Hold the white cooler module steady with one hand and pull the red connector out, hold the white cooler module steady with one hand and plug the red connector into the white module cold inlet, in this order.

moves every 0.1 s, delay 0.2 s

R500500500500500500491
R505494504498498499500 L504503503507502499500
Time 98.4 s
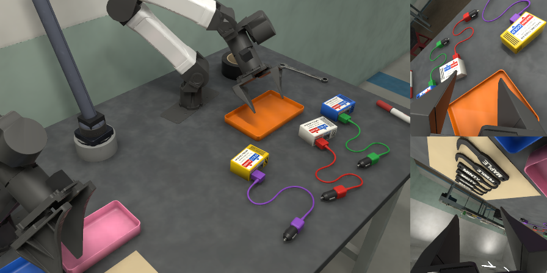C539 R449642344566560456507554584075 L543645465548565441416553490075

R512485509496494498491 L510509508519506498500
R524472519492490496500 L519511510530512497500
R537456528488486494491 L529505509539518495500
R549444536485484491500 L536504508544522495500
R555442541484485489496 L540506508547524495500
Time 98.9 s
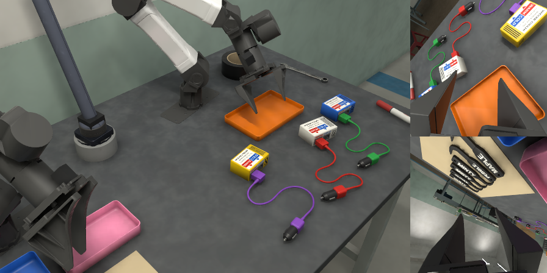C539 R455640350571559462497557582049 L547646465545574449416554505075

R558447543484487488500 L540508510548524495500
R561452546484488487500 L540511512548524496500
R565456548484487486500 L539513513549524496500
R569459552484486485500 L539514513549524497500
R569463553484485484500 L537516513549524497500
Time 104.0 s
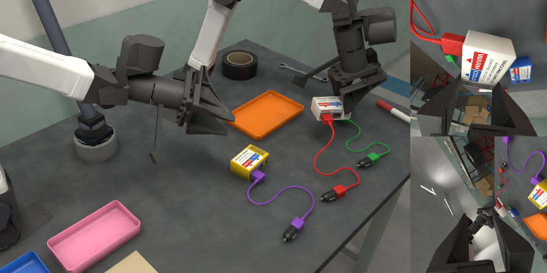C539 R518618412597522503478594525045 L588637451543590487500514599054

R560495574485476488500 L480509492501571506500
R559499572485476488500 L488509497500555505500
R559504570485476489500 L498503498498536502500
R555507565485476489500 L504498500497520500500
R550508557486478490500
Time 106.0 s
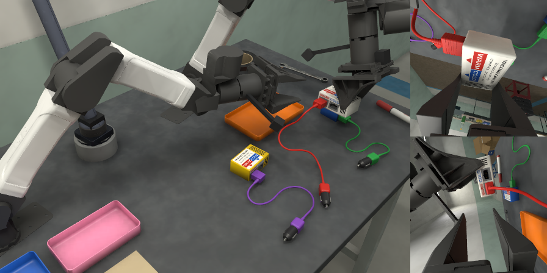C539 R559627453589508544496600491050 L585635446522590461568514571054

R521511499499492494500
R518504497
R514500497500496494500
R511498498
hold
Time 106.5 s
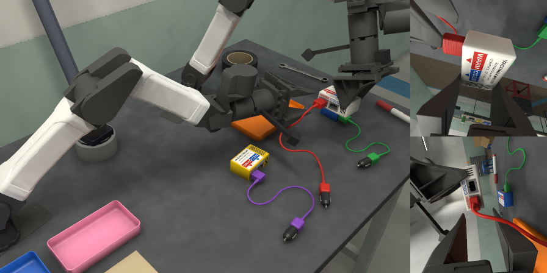C539 R565633452587507549498599490050 L585635446522590461568514571054

hold
hold
R506509502498496500480
R508516503496494503500
R511518502496493504500
R513520499496493504500
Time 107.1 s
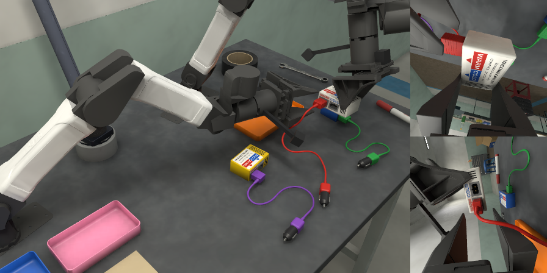C539 R566632452586506551499600490030 L586635446522590461568514571054

R514520495496495504500
R513519493496497503500
R511518495
hold
R506516500497499502470
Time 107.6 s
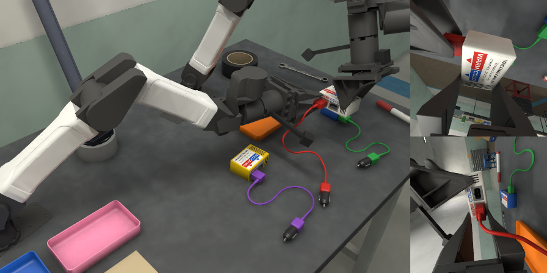C539 R569632451584506554499599489030 L586635446522590461568514571054

R504517500
hold
hold
hold
hold
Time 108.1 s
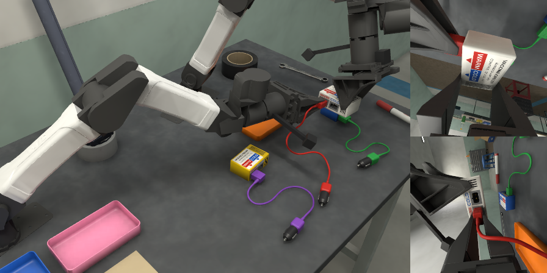C539 R570633450584507554499599489014 L586635446522590461568514571054

R505493483499504497500 L521501515505500493500
R505474466501509494500 L540500531511499485500
R505465446501514493500 L552499542515498480500
R502460428501518492500 L561498550518498476500
R495458416501520492500 L565497553519497474500
R491457410500521492500
R490458421500518492500 L552498541515496480500
R488463458501508492500 L512501505504500496500
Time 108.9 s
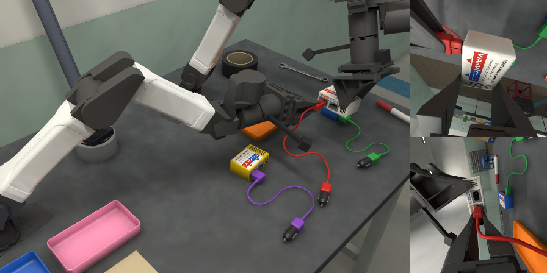C539 R567632439588508547497599488014 L593635453531589467569502572054

R491485511500495495500 L473503467493504511500
R498508546499486500500 L452504449487504520500
R505518555498484502500 L450504452486503521500
R511520554498484502500 L460503465489501518500
R512525544497487504500
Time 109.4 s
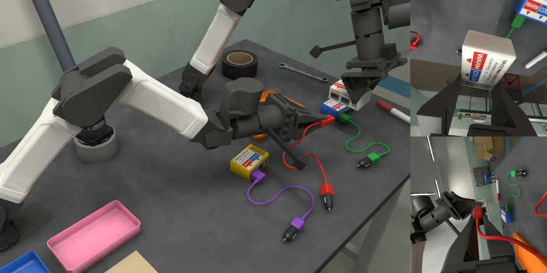C539 R566628433589505544499599489014 L590635449528590466570505572054

R510528531497490505500
R508526522498492506500
R506522518500494506500 L494501496498499505500
R503518515501495505500
hold
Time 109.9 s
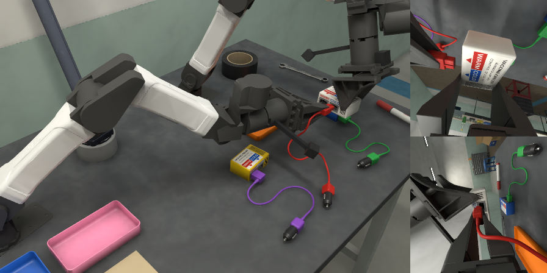C539 R570632443585507553499599489014 L585635445522590462569514571054

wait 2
R502515504500501504500 L495502495499500503500
R503515499499504504500 L494502493
L494502493
R503514499 L494502493500501503500
hold
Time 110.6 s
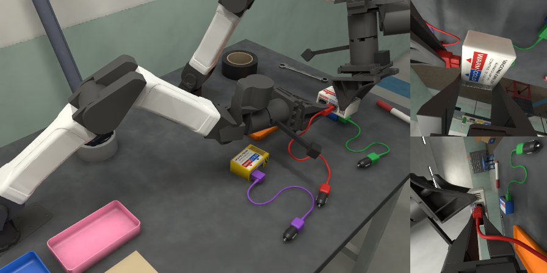C539 R570632443584507553498599489014 L585635445521590462569514571054

hold
hold
hold
R502512503501502504500 L495501494
R502511503502502504500 L493501492500501503500
L493501490500502503500
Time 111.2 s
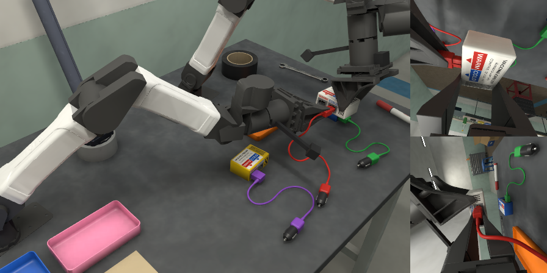C539 R570633442585508552497599489014 L584635444520590462570514570054

R502511504502501503500 L493501489
L494501490
L493501491499501503500
L493501491
hold
hold
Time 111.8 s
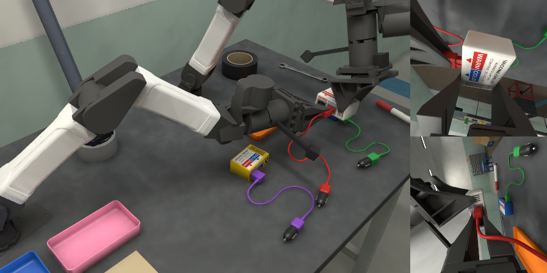C539 R570633442585508551497599490014 L583635443520590461571514569054

R500513515501498503500 L478500482496503509500
R497516527501494503500 L460498472492504516500
R492520542501489504500 L437492459487506526500
R487524557501484504500 L412485448482507537500
R481528570500480505500 L391477439478508547500
R476532581500476506500 L375469431474508554500
R474533582500476506500 L372468430474508556500
R473533581 L374468433
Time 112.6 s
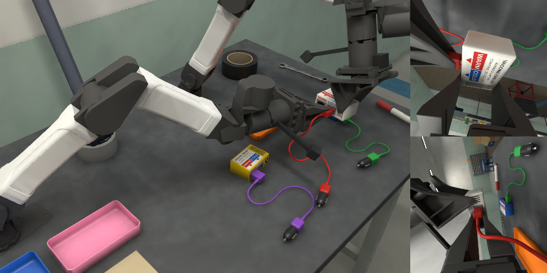C539 R571633444585507553498600491014 L581635441517590460571517568054

hold
R473531576 L380470438476507553500
R481519555499483504500 L413480454482506537500
R489506530499490502500 L451491475489503519500
R497498507499498500500 L486495497498500504500
R503493490499504500500 L511498515504497493500
R502494493499503500500 L508499513504498495500
R501496499499501500500 L499499507502499498500
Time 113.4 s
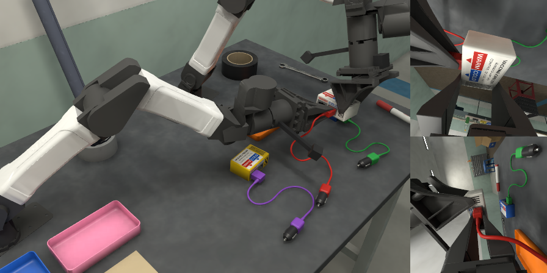C539 R572633444585506551498600491014 L582635441519590460571515568054

R500494501500500499500 L495497504501500499500
R500494502 L494496501500500500500
hold
hold
R500493502500500499521
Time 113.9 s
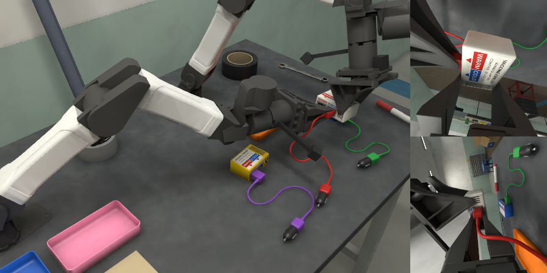C539 R572634443586508551497599490014 L583636442520590461571514569054

hold
hold
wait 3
R489493499
R476491496500500499504
R458487490
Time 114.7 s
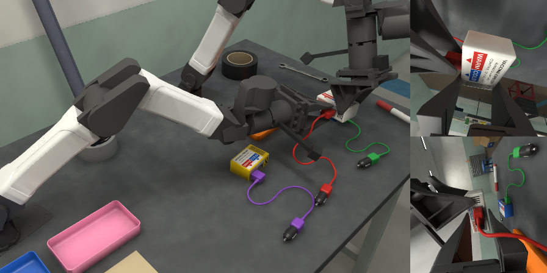C539 R572634443586508551497599490035 L583636442520590461571514569054

R443475485501501501500 L496495502500497499500
R435464481502506511500 L501493503501483499500
R433458477503511524500 L506493504501467498500
R432453475503517536500 L508492505501454497500
R429458471503521547500 L510490505501446495500
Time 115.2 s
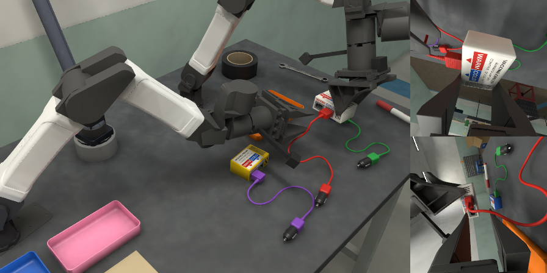C539 R556636438585517550487598488039 L582637443519591463568515572054

R426475465501523557500 L513488507499444492500
R426493463499524563500 L516489512497443489500
R429510463497523564500 L517500528497440489500
R431522465496520559500 L516515544497438490500
R443535472494516549500 L514534552498439492500
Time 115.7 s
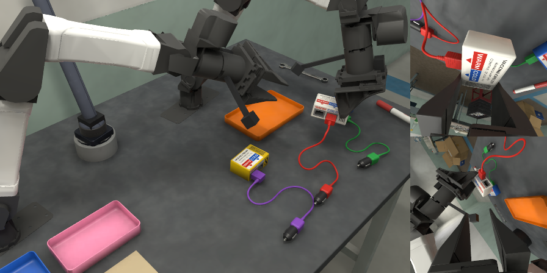C539 R539612433579549538447585501039 L584639446534592482520511597054

L514549554499441493500
L514555543499448492500
L514552528499459491500
L510542516500471492500
L507533510500481495500
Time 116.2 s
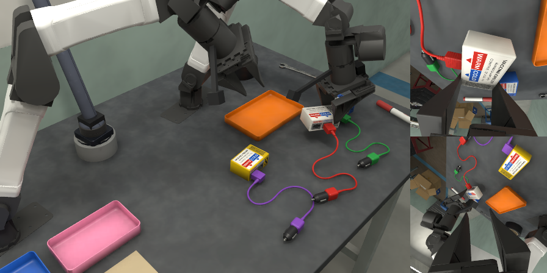C539 R525616426555579527417555509039 L582659464535593511455506589054

L506524507501488497500
hold
L505513505
hold
hold
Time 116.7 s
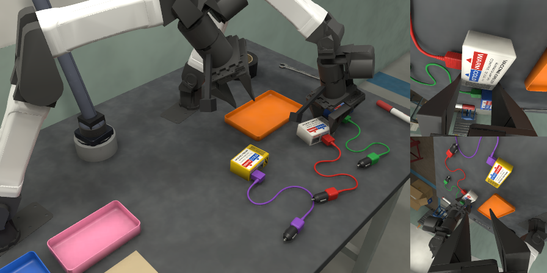C539 R523618425553581526416553509039 L583665466537592515444509583054

R499505498 L502513506502497500521
hold
hold
hold
L501505505
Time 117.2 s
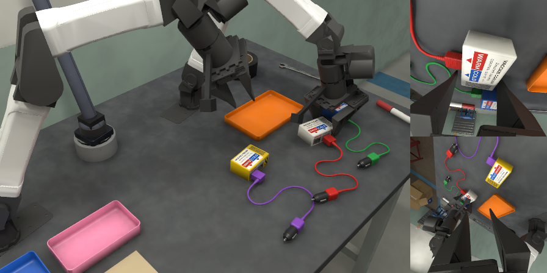C539 R523618425553581526416553509039 L583665466537592515444509582075

L499493505
L498480504
L497468504
L495451501
L490434496
L485431495
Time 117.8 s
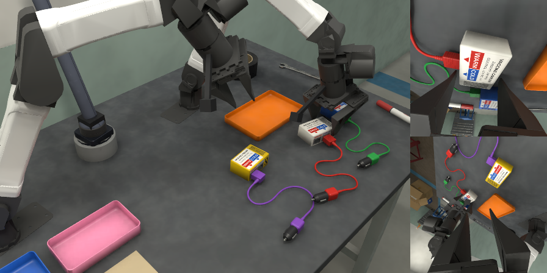C539 R523618425553581526416553509039 L582662466535592516444507582075

L483444496
hold
L486483504
hold
hold
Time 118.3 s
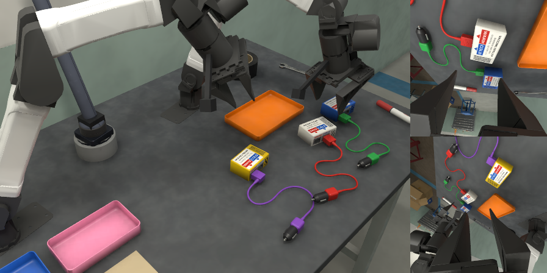C539 R523618425553581526416553509039 L579646463537592516443509582075

hold
hold
hold
hold
hold
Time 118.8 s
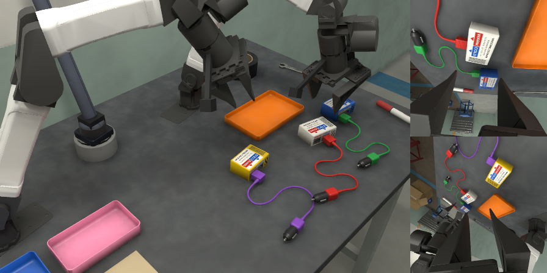C539 R523618425553581526416553509039 L578647464535592516443507582075

hold
hold
hold
hold
hold
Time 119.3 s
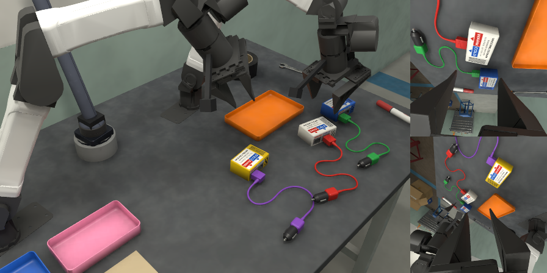C539 R523618425553581526416553509039 L578646464535592516443507582075

done
